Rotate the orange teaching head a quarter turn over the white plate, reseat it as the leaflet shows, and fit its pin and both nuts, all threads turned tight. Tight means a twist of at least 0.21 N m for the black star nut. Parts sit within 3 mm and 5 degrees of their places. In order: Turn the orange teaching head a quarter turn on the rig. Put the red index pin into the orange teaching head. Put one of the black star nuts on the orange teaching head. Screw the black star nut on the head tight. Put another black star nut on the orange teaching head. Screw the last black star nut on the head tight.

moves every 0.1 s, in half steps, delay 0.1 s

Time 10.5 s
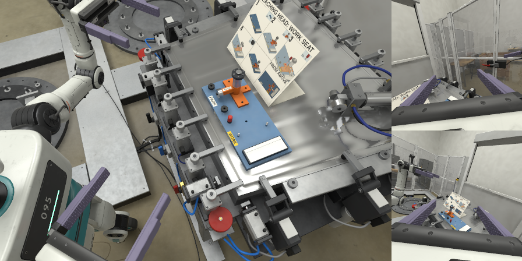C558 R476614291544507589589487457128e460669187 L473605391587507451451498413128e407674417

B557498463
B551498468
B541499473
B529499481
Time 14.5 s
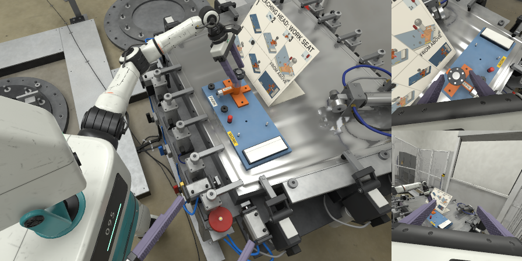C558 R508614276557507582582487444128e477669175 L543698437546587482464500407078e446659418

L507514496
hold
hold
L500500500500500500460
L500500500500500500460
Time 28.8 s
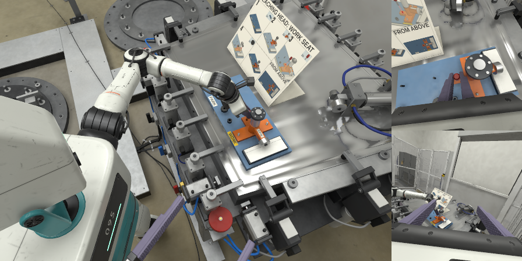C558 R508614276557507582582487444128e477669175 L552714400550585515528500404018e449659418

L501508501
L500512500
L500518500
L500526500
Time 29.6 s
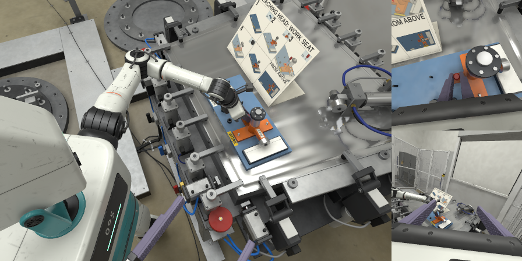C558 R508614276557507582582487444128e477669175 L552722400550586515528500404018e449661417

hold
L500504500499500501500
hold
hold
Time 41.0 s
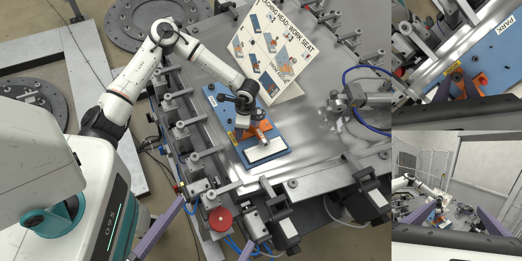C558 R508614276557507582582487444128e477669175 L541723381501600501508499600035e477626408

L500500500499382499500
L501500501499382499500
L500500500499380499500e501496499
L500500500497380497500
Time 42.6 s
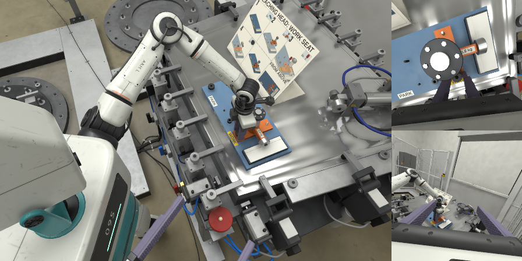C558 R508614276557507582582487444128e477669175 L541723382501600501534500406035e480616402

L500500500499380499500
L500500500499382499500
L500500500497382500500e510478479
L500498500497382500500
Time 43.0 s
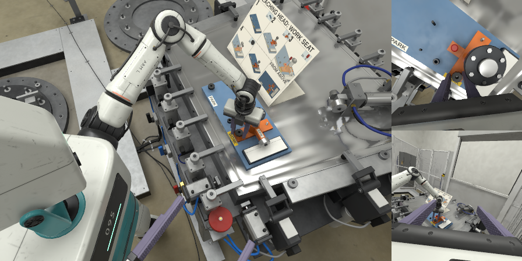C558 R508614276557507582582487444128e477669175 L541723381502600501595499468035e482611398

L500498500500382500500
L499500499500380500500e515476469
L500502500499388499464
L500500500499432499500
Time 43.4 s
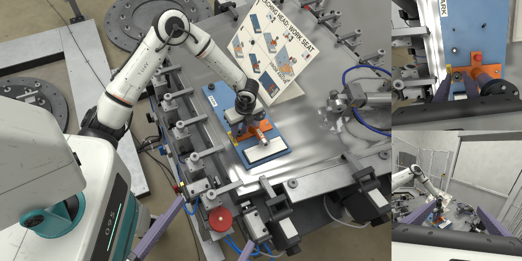C558 R508614276557507582582487444128e477669175 L541723381501600501584498554035e485605392

L500500500500476500500
hold
hold
hold
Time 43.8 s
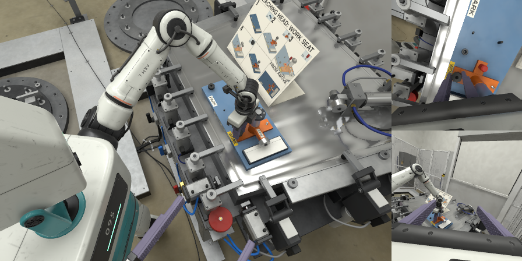C558 R508614276557507582582487444128e477669175 L541723382502600501564498577031e486604390

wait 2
L499502499499548501500
L499502499500596503500
L499502499501616501500
L499502499501616501500
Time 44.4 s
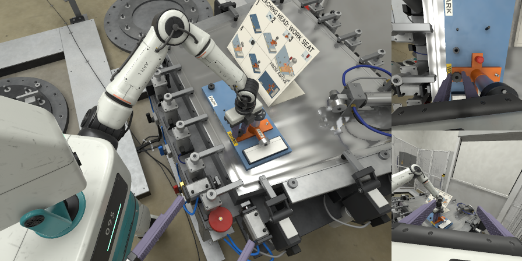C558 R508614276557507582582487444128e477669175 L541723382502600501591498542031e485606393

L499502499501616501500
L499502499501616501500
L499502499501618501500
L499502499501618501500
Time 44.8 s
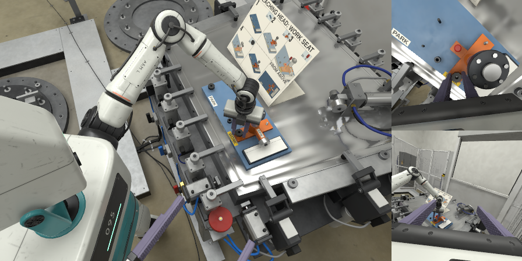C558 R508614276557507582582487444128e477669175 L541723382502600500591499458031e482611399

L499502499503616503500
L499502499504616502500
L497502500503616500500e491524517
L497502500501616501500
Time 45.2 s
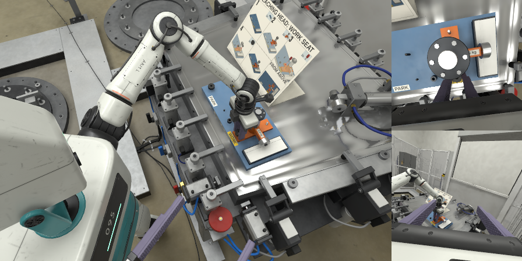C558 R508614276557507582582487444128e477669175 L541723381502600500526500404031e480615402

L499502501503618503500
L499502501504618502500
L499502501504616502500
L499500501504616502500
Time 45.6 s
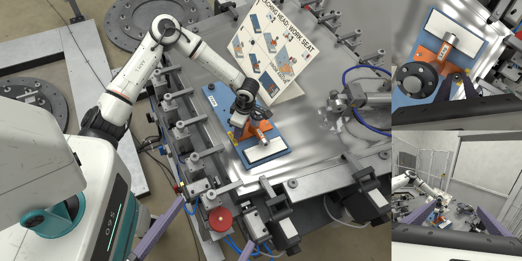C558 R509614276557507582582487444128e477669175 L541723381502600499443500418031e478620405

L500500500506616500500e498516507
L500500500504614499500
L500500500503614500500
L500500500503616500500
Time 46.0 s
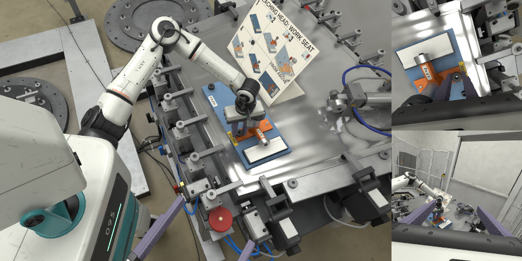C558 R509614276557507582582487444128e477669175 L541723381501600500401501490031e478623407

L500500500503616500500
L500500500503614500500
L500500500503614500500
L500500500503616500500e498512504
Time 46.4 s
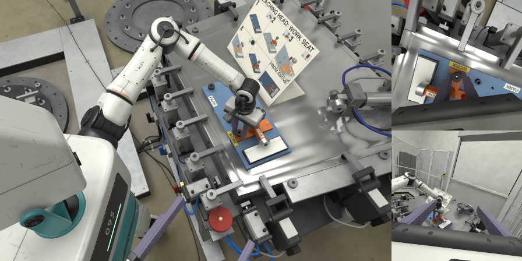C558 R508614276557507582582487444128e477669175 L541723381501600500428501569031e477624407

L500500500503616500500
L500500500504608502510
L500500500504566502505
L500500500503524500500
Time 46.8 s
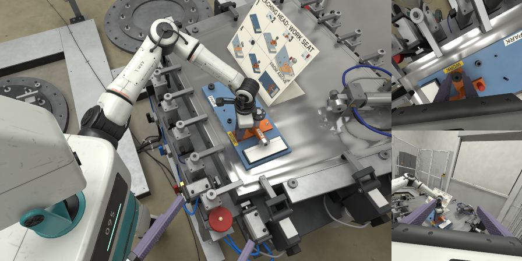C558 R508614276557507582582487444128e477669175 L541723381501600500500500600034e476626408

hold
hold
hold
hold
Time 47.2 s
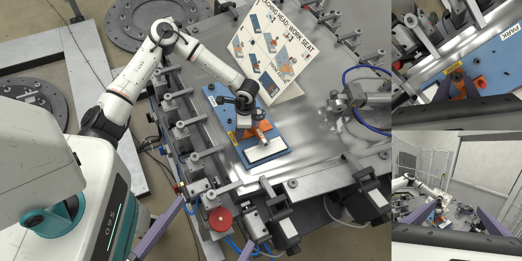C558 R508614276557507582582487444128e477669175 L541723381502600501504499600036e476626408

hold
L500500500500452500500
L500500500497404500500e501498499
L500500500497386500500
L499500501499384499500
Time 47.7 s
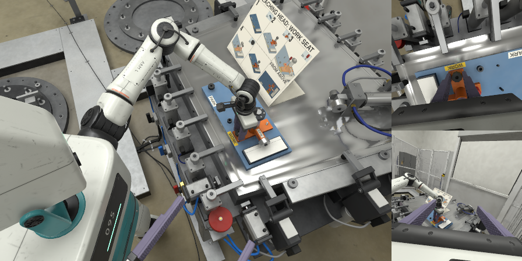C558 R508614276557507582582487444128e477669175 L541723381501600500460500591036e477625408

L500500500499384499500
L500500500499386499500e501496499
L500500500499386499500
L500500500499384499500
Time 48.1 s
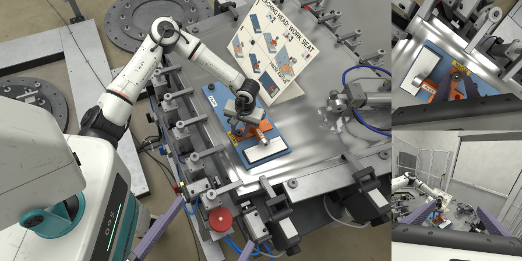C558 R508614276557507582582487444128e477669175 L541723382501600501404501528036e477624407

L500500500499384499500
L500500500499386499500
L500500500497386497500e500494497
L500500500499386499500
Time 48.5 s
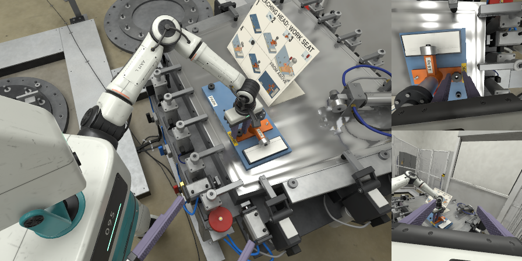C558 R508614276557507582582487444128e477669175 L541723382501600501416502445036e478621406

L500500500499384499500
L501498499499384499500
L499500499499386499500e503490494
L500500500499386499500
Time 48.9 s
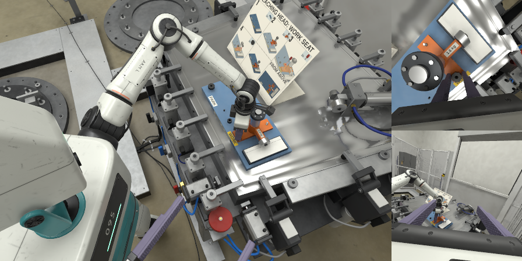C558 R508614276557507582582487444128e477669175 L541723381501600501488501401036e479618404

L500500500499386499500
L500500500499386499500
L500500500499384499500
L500500500499384499500
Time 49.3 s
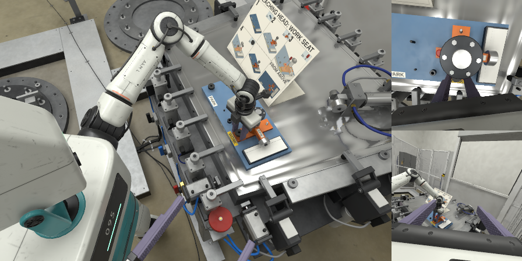C558 R508614276557507582582487444128e477669175 L541723381501600501568500426036e480615402

L500500500499386499500
L500500500499386499500
L500500500499386499500e510480479
L500500500497386500500
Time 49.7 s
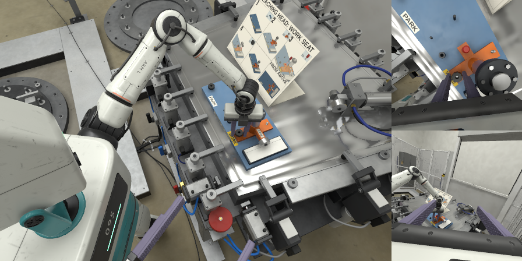C558 R508614276557507582582487444128e477669175 L541723381502600501600498504036e483610397

L500500500497384500500
L500498500500392500464
L499500499500434500500
L499502499500478500500
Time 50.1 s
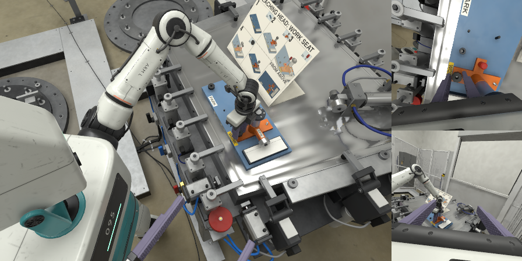C558 R509614276557507582582487444128e477669175 L541723381501600501567498574036e485605391

hold
hold
hold
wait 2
L497502500499548501500
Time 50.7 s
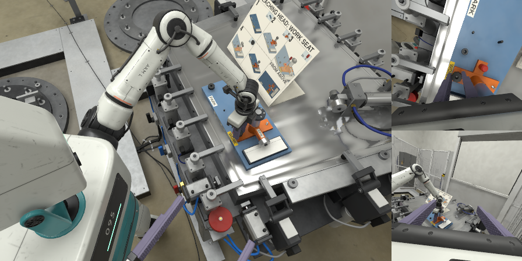C558 R508614276557507582582487444128e477669175 L541723382502600501564498577030e486604390

L497502500501596501500
L497502500501614501500
L497502500501616501500
L497502500501618501500e485530531
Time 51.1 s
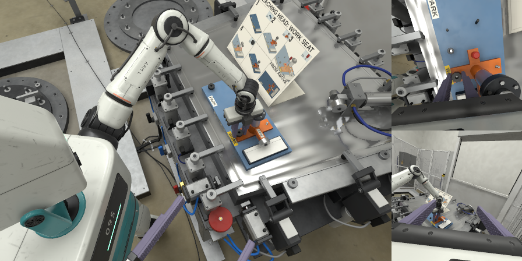C558 R509614276557507582582487444128e477669175 L541723381502600500598498521030e484608395

L499502501503618503500
L499502501503616503500
L500502500503616503500
L499502501504616502500
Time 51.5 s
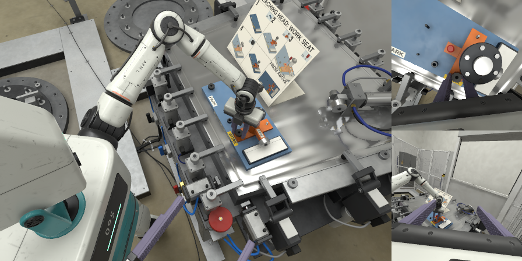C558 R508614276557507582582487444128e477669175 L541723381502600500572499430030e480614401

L499500501504616502500
L500500500504614502500
L500500500504614502500e495522513
L500500500504616502500
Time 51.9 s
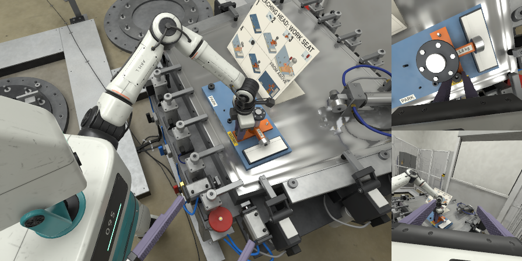C558 R508614276557507582582487444128e477669175 L541723381502600500504500400030e479617404

L500500500504616502500
L500500500504616502500
L500500500506616500500
L500500500504614499500
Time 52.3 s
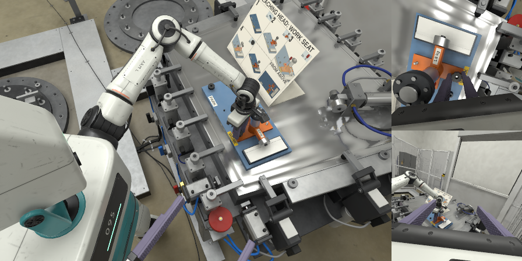C558 R509614276557507582582487444128e477669175 L541723381501600500426500433030e478621406

L500500500503614500500
L500500500503616500500
L500500500503616500500e496514507
L500500500503616500500
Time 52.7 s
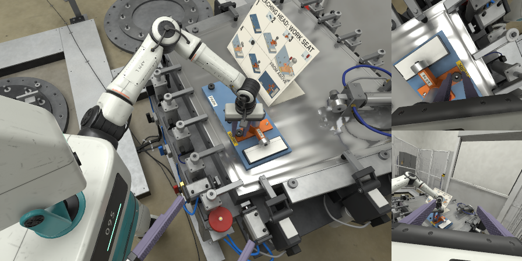C558 R509614276557507582582487444128e477669175 L541723381501600500403501523030e477624407

L500500500503614500500
L500500500503614500500
L500500500503616500500
L500500500503616500500
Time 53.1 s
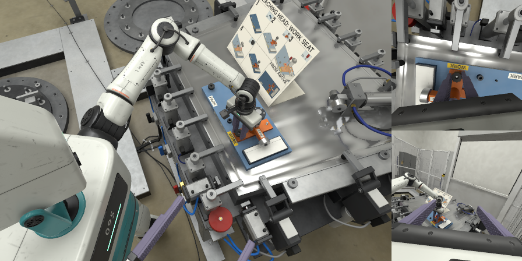C558 R508614276557507582582487444128e477669175 L541723381501600500445501584030e477625408

L500500500503608500510e500510503
L500500500503566500505
L500500500503524500500
hold
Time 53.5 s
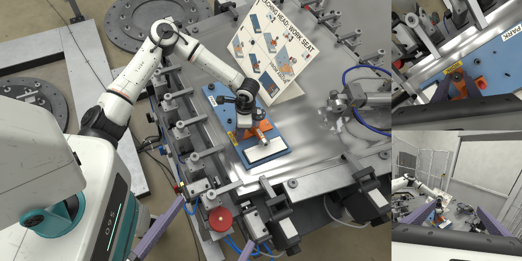C558 R508614276557507582582487444128e477669175 L541723381501600499504501600040e476627409

hold
hold
hold
hold
L500500500500452500500
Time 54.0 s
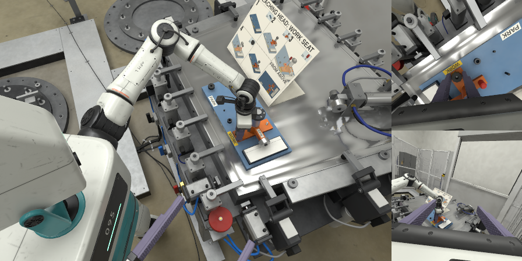C558 R508614276557507582582487444128e477669175 L541723381501600500505500600035e477626408

L500500500499402499500
L500500500499386499500
L500500500499386499500e501498499
L500500500499384499500
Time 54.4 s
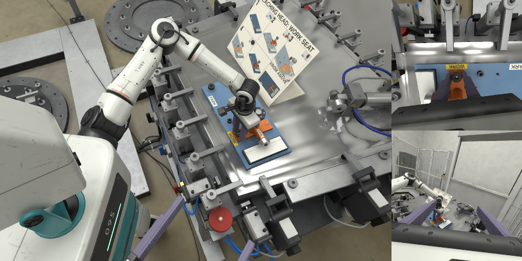C558 R508614276557507582582487444128e477669175 L541723381501600501441500581035e477625408

L499500501499384499500
L500498500499384499500
L500498500497384500500
L500500500497384500500e500492497
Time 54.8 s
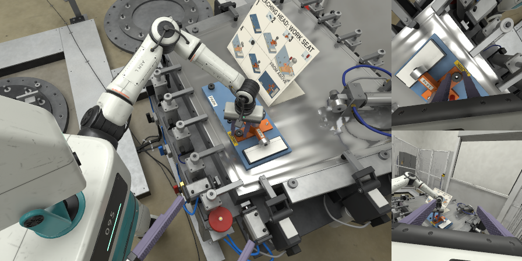C558 R508614276557507582582487444128e477669175 L541723381501600501400501507035e477623407

L500500500499386499500
L500500500499386499500
L501500499499384499500
L500502500499384499500e503490494
